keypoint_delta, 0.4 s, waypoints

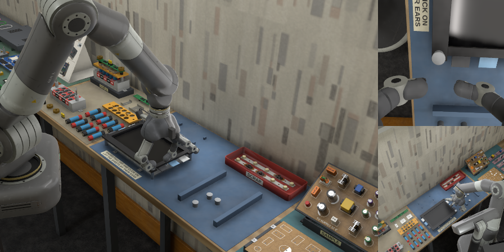R -63 826 1189, 0 100 0, 74 0 68, 32, tips 0 -29 157, 30 125 157, 0 27 160, -30 125 157. Base. Camera 899, 2 50 86, 100 -3 0

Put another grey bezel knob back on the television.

R608516394499501500505499507t500500500i500499500m500500500r500499501 B500500500
